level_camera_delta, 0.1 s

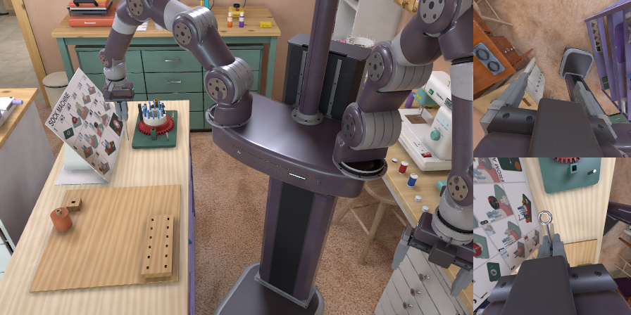R -389 709 1128, -1 100 0, 99 1 10, 9. L 370 584 404, 0 100 0, -85 0 53, 94. Base. Camera 1738, 2 62 79, 100 -3 0

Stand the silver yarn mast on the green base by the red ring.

R530499560501500499491 L500500500500500500500 B500500500
